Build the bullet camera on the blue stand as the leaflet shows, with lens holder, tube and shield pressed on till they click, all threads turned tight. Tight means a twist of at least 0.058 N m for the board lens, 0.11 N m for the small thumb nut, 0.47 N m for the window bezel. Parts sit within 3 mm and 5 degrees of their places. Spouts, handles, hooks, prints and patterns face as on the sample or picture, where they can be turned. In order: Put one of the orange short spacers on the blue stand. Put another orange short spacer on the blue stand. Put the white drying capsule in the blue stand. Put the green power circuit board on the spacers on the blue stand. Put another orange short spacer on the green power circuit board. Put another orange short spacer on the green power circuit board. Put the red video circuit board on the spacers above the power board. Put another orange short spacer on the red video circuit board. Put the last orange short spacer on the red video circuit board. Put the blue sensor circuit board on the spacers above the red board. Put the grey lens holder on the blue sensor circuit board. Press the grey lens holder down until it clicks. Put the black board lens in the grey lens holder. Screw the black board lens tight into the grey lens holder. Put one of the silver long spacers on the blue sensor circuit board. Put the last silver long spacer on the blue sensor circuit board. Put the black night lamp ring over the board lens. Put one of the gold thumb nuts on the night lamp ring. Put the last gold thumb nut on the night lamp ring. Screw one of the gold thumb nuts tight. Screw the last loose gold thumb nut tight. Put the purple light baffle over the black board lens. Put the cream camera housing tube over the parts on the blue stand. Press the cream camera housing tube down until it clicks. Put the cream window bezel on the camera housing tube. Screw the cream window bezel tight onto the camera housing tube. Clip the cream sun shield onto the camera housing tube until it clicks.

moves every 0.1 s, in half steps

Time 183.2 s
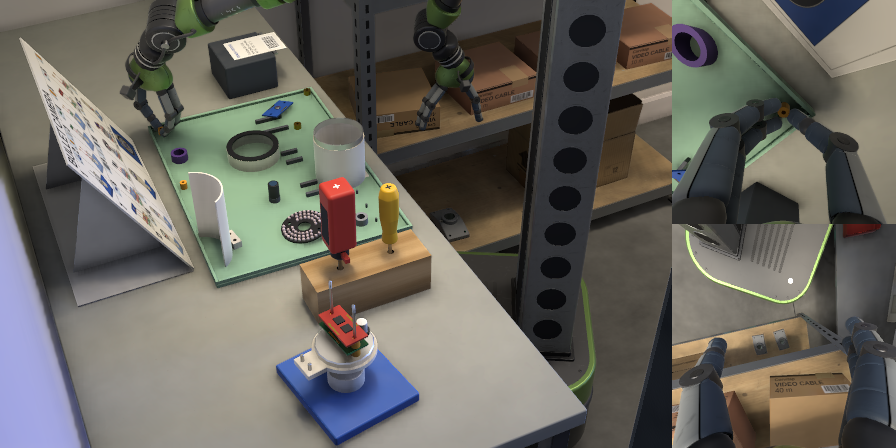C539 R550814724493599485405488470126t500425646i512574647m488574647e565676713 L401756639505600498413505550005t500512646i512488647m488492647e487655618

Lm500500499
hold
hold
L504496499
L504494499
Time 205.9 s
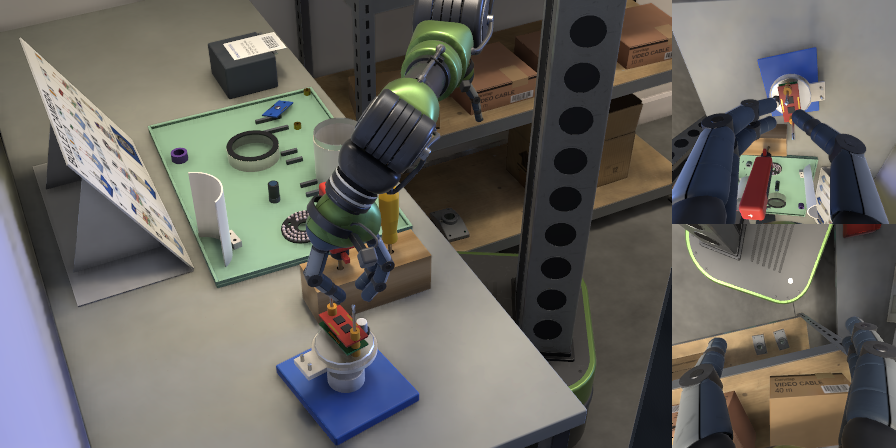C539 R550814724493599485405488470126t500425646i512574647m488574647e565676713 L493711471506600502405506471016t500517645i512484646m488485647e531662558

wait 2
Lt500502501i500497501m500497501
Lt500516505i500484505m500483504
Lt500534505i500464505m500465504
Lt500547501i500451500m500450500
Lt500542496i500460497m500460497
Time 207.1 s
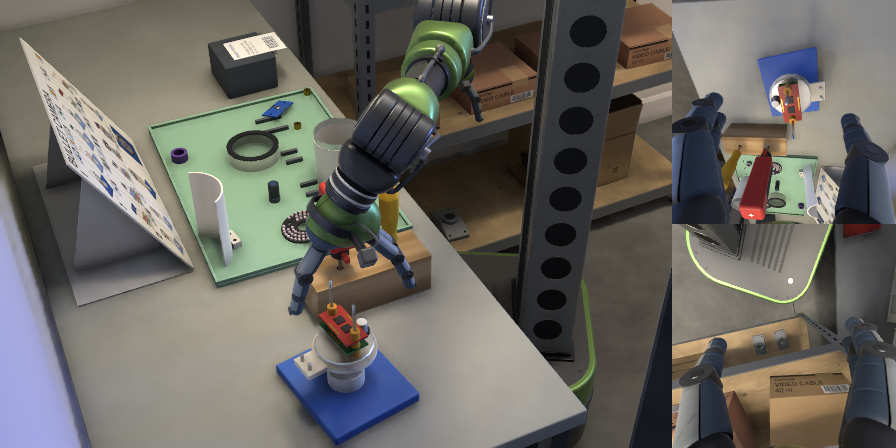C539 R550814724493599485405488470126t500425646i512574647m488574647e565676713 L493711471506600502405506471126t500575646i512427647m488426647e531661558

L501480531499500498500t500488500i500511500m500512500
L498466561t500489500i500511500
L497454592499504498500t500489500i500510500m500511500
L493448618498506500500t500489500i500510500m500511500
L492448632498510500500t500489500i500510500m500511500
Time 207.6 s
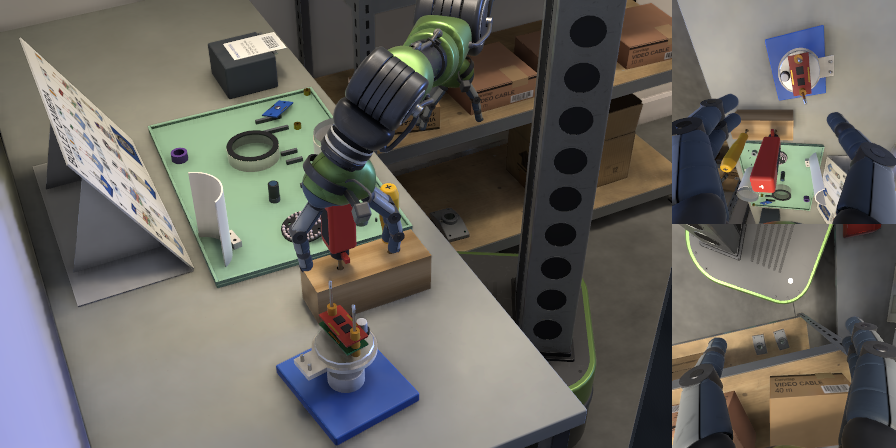C539 R550814724493599485405488470126t500425646i512574647m488574647e565676713 L492704486507600501404507473094t500556646i512444647m488445647e532667568

L488454639497510497500t500489500i500510500m500511500
L483462642497512497500t500489498i500511499m500511498
L479470643497510497500t500489494i500511496m500511494
L475478644497512497500t500488488i500511490m500512488
L469488643497512497500t500488486i500513485m500512486
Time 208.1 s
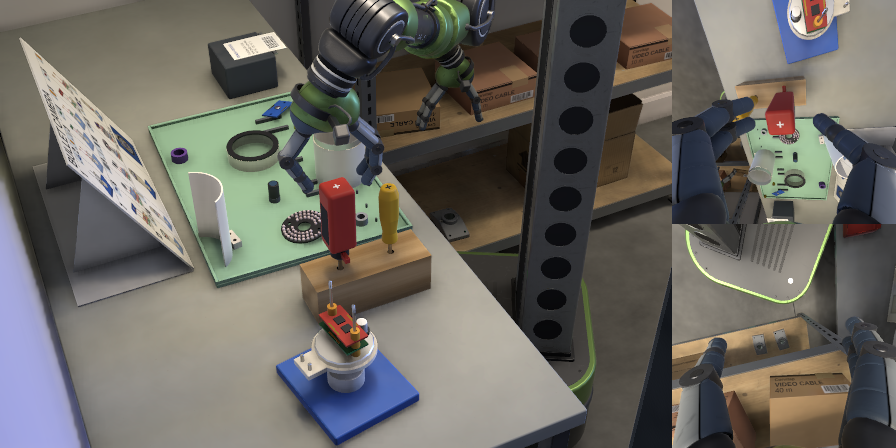C539 R550814724493599485405488470126t500425646i512574647m488574647e565676713 L488697514509600497402508480058t500538638i512462641m488464639e536674588

L463500641497512497500t500489489i500511487m500510489
L457516638497510497500t500499500i500499500m500499500
L453532633495510497500t500500499i500498501m500499499
L449550622495510497500i500498500m500498500
L450564609497508497500i500502497
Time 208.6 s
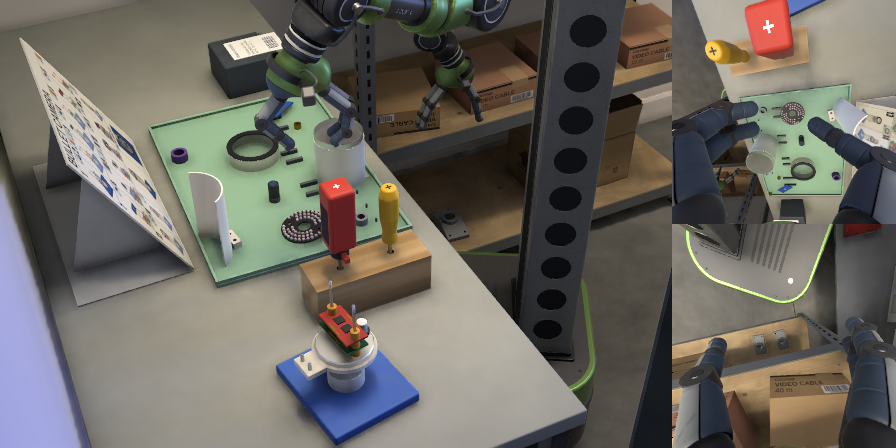C539 R550814724493599485405488470126t500425646i512574647m488574647e565676713 L478703541511599492401510487049t500533631i512467634m488468632e544677605

L457568587
L469564561498500500500
L482550535
Lm500501500
hold
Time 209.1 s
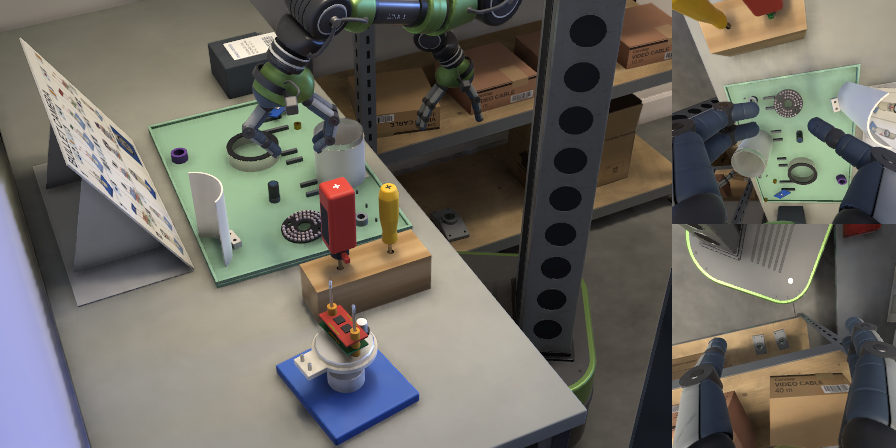C539 R550814724493599485405488470126t500425646i512574647m488574647e565676713 L473713551512599491401511487048t500533631i512468632m488468632e549677610

hold
L501500502
hold
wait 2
B499499498
B494497487
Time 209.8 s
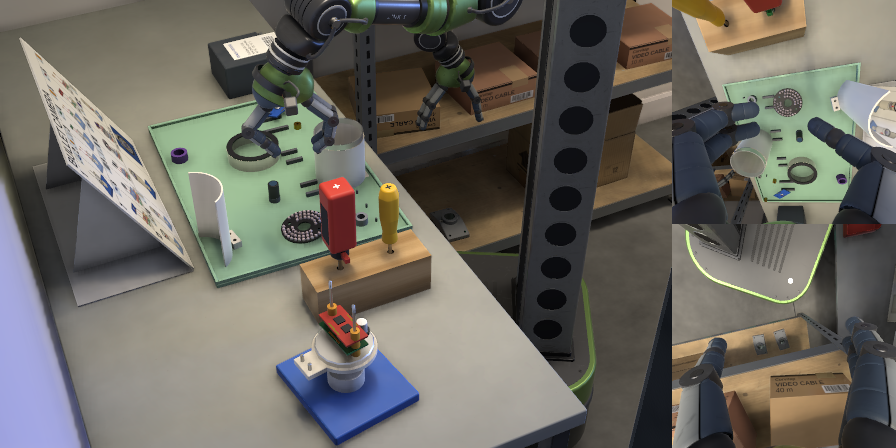C539 R551814724493599486405489471126t500425646i512574647m488574647e565676713 L473714552512599491401511488048t500533631i512468632m488468632e550676611

B485493470
B476489453
L511494505 B469486442
B466485436
B467485437
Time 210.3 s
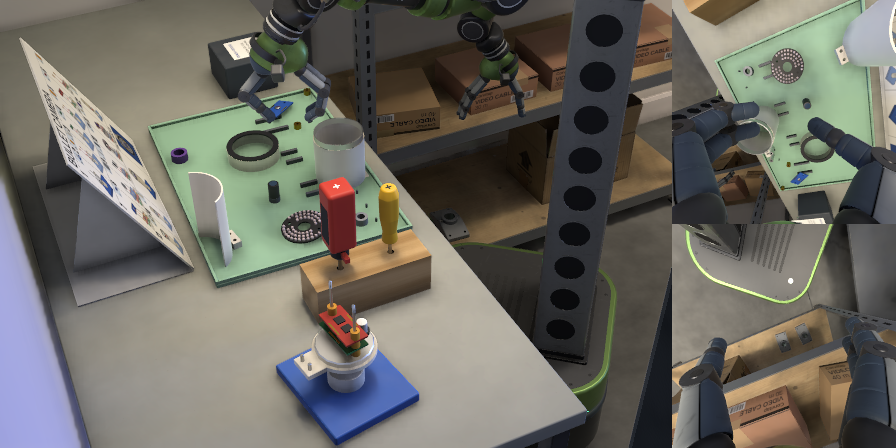C539 R579814731490599487401488490126t500425646i512574647m488574647e588676717 L470713577509599489401510507048t500533631i512468632m488468632e556676619

B471487445
B478491458
B488495475
B498498488
B505496485
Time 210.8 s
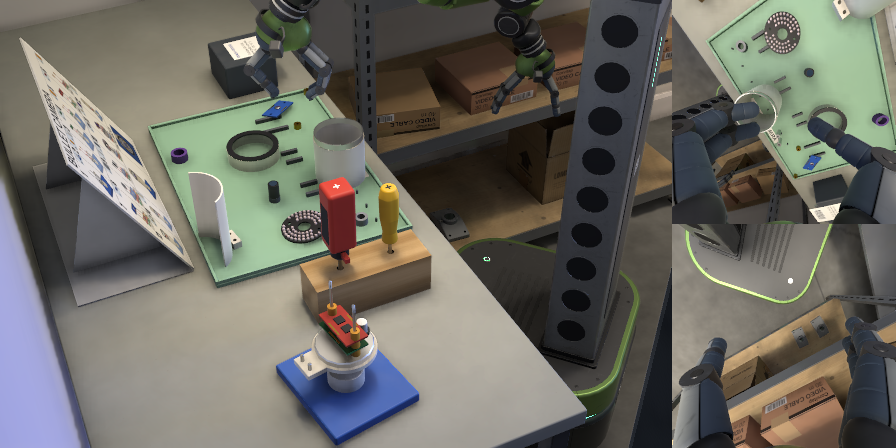C539 R596814732488599488401488501126t500425646i512574647m488574647e606676718 L470713591508599488402510518048t500533631i512468632m488468632e560676625

B509491468
B511486451
B513482440
B514481436
B514482438
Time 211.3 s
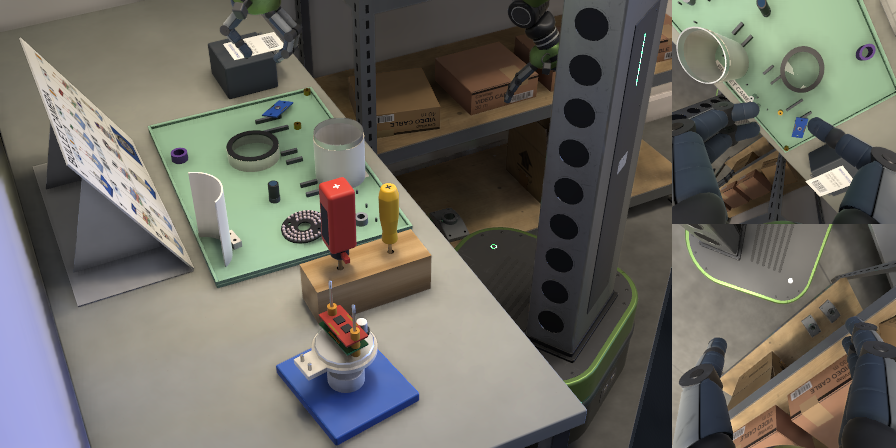C539 R606814742486599491403488521126t500425646i512574647m488574647e613676725 L455713630506599486408511537048t500533631i512468632m488468632e551676641

B512485447
B509488460
B505494478
hold
hold
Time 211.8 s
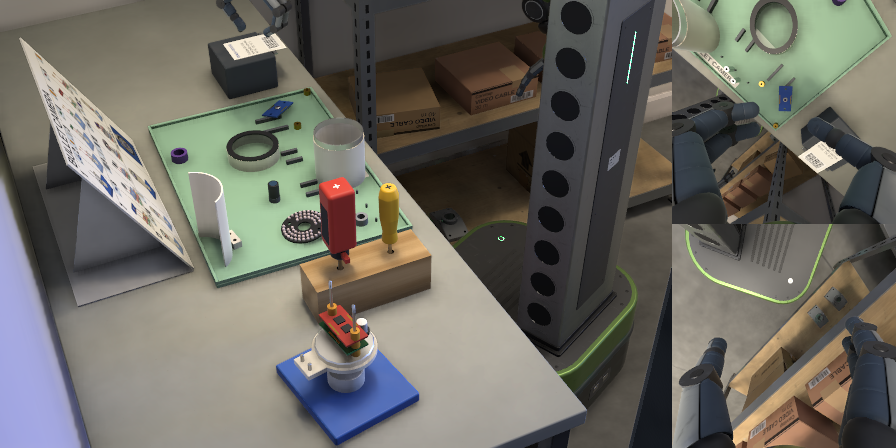C539 R613814746485599492405488530126t500425646i512574647m488574647e619676728 L450713649504599486412511546048t500533631i512468632m488468632e547676653

hold
hold
hold
hold
hold
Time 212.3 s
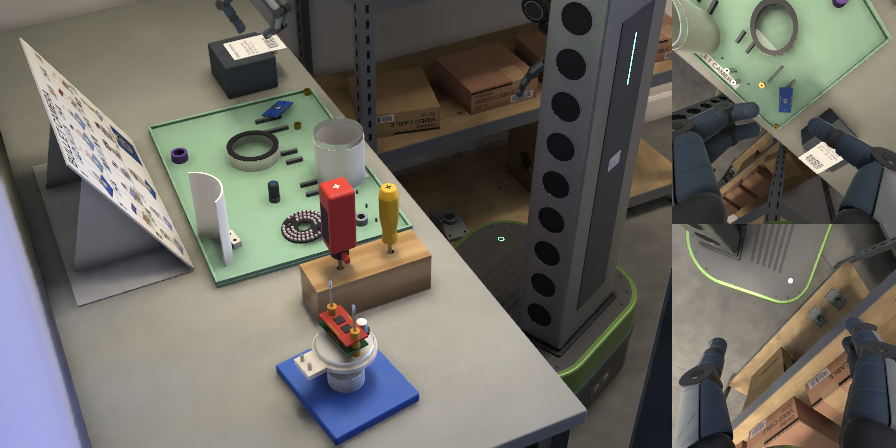C539 R612814746485599492405488530126t500425646i512574647m488574647e619676728 L450713648504599486412511546048t500533631i512468632m488468632e547676652

hold
hold
hold
hold
hold
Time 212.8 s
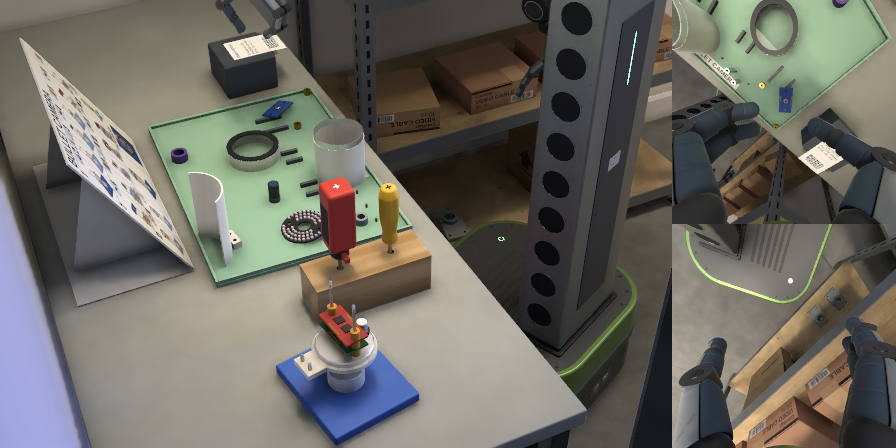C539 R612814745485599492405488530126t500425646i512574647m488574647e619676728 L450713648504599486412510546048t500533631i512468632m488468632e547676653

hold
hold
hold
hold
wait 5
L516502510500498500500
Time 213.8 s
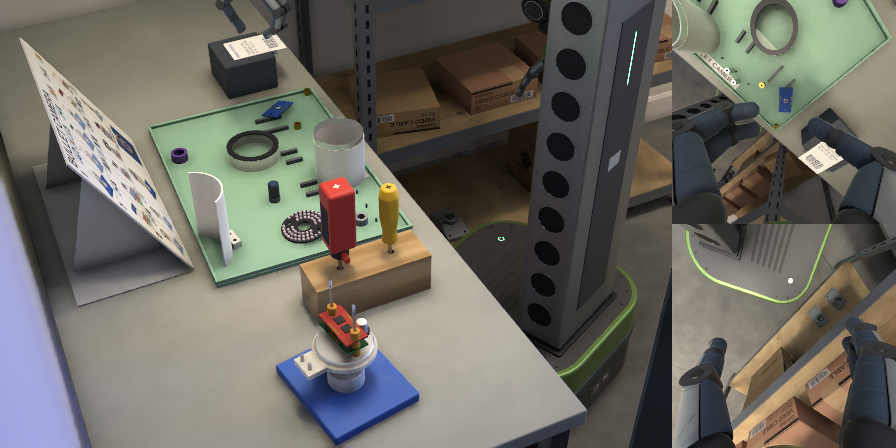C539 R612814745485599492405488530126t500425646i512574647m488574647e619676728 L450713648504599486412510546048t500533631i512468632m488468632e547676653

L530512519500496500500
L537548525500494500500
L535586525500492500500
L526618520
L517632516500494500500
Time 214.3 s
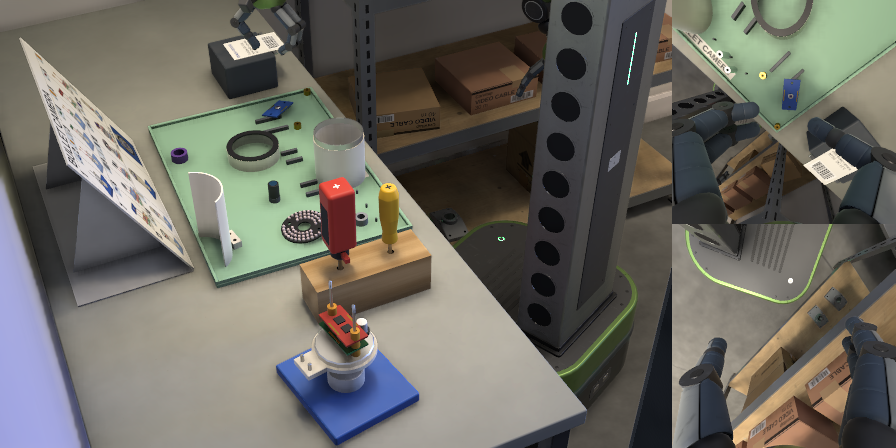C539 R613814746485599492405488530126t500425646i512574647m488574647e619676728 L456727653505599486410511542048t500533631i512468632m488468632e555676652

L507634512
L504630509
L503608507
L501582502
L502548500
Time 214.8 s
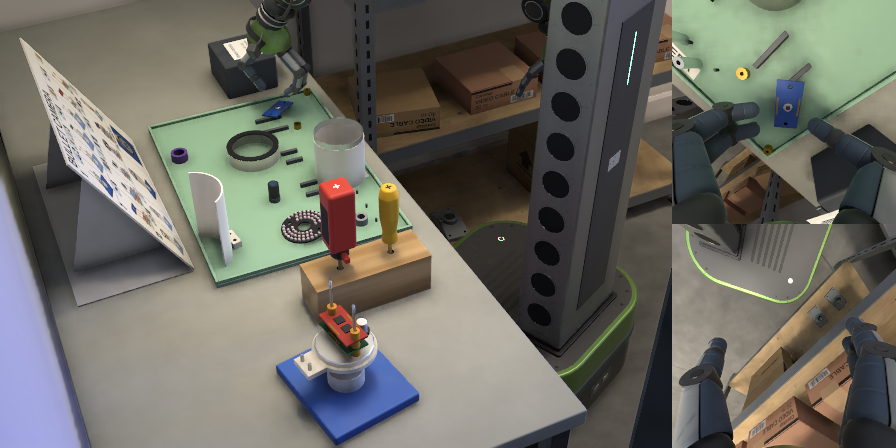C539 R612814745485599492405488530126t500425646i512574647m488574647e619676728 L457750654506599486410511541048t500533631i512468632m488468632e554676652

hold
hold
hold
hold
hold
hold
L500500498
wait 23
L500512500t500499499i500501499m500500499
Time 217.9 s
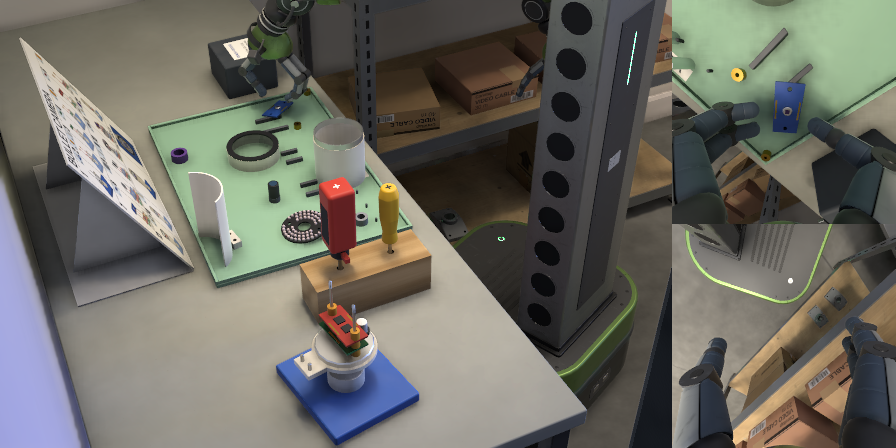C539 R612814745485599492405488530126t500425646i512574647m488574647e619676728 L457752654505599486410511541048t500533631i512468632m488468632e554676652

L500524502t500497499i500502499m500502499
L500530502i500502499
L500528502i500502499m500502499
L500526500t500497499i500500499m500500499
L500522500t500495498i500503498m500502498
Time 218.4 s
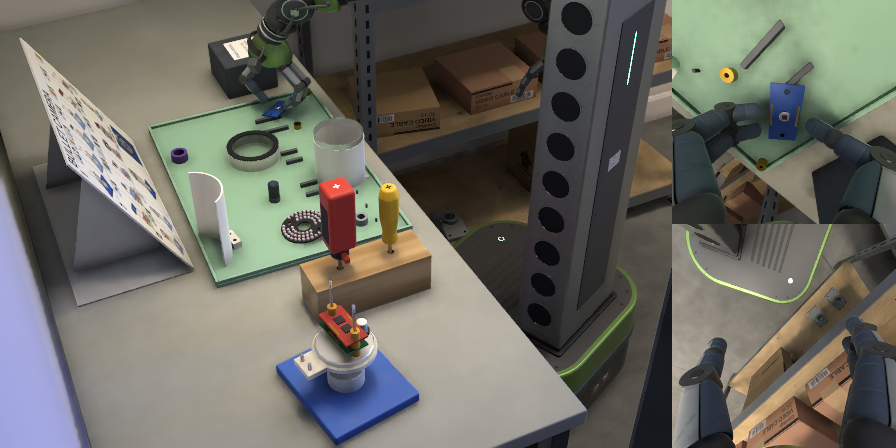C539 R612814746485599492405488530126t500425646i512574647m488574647e619676728 L456757654505599486410511541043t500530630i512470631m488470631e552676652

Lt500499500i500502500m500502500
L502508500
L502502499t500502501
hold
hold
Lt500496500i500504500m500504500
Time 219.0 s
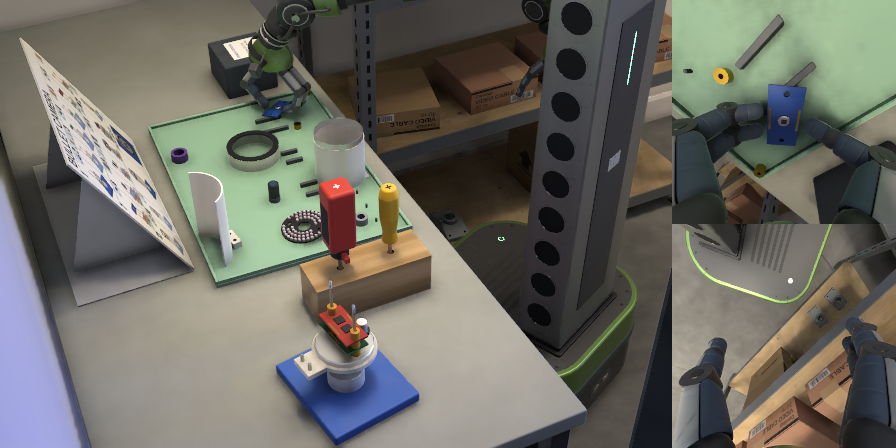C539 R612814745485599492405488530126t500425646i512574647m488574647e619676728 L456759654505599486410511541040t500529629i512472631m488472631e552676652

Lt500495500i500505500m500505500
Lt500495500i500505500m500505500
Lt500495500i500505500m500505500
Lt500495500i500505500m500505500
Lt500495500i500505500m500505500
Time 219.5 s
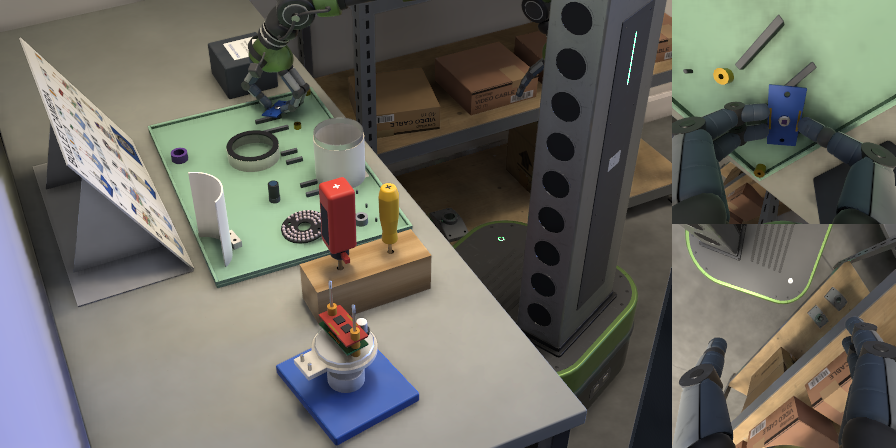C539 R612814745485599492405488530126t500425646i512574647m488574647e619676728 L456759654505599486410511541026t500522630i512478631m488478631e552676652

Lt500499499i500501499m500501499
Lt500499499i500502499m500502499
L500502500t500498498
Lt500497499i500503499m500503499
hold
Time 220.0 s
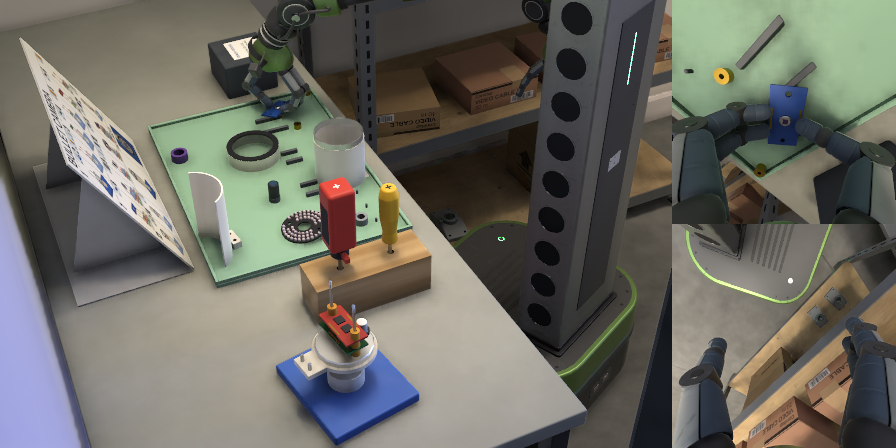C539 R612814746485599492405488530126t500425646i512574647m488574647e619676728 L456759654505599486410511541024t500520629i512479631m488479631e552676652

hold
L500494500
L500488500
L500484500
L502482500
hold
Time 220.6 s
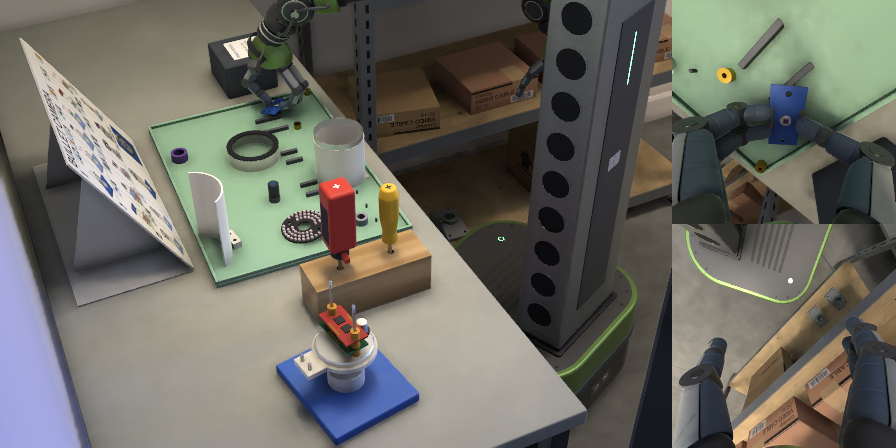C539 R612814746486599492405488530126t500425646i512574647m488574647e619676728 L456757654505599486410511541024t500520629i512480631m488480631e552676652

hold
hold
hold
L499480496500498500500
L494460490
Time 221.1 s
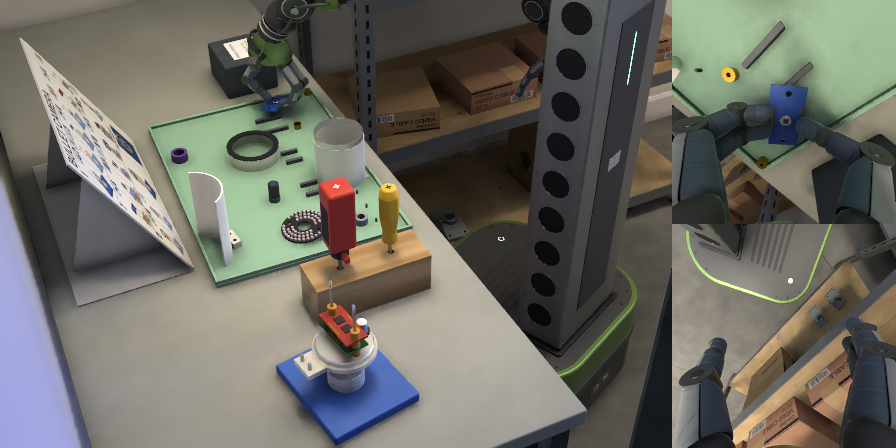C539 R612814745485599492405488530126t500425646i512574647m488574647e619676728 L456755654505599486409511541024t500520629i512480631m488480631e553676652

L477440474500496500500
L461428458502494500500
L442420441504492501500
L432416429506490501500
L428416420507488504500
